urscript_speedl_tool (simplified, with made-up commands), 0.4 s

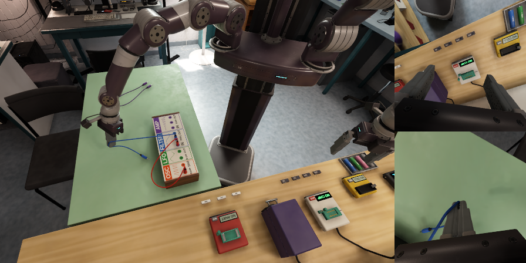R -340 673 441, -19 94 -28, -82 0 57, 2. L 516 501 305, 0 100 0, 95 0 -32, 94. Base. Camera 765, 3 79 61, 100 -4 0

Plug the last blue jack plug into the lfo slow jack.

right: speedl(in_tool([-0.042, 0.030, -0.029, 0.15, 0.01, -0.40]), a=5)
right: rq_move(254)
left: speedl(in_tool([-0.001, -0.002, 0.000, 0.00, 0.00, 0.00]), a=5)
left: rq_move(0)
set_base([0.000, 0.000, 0.000])
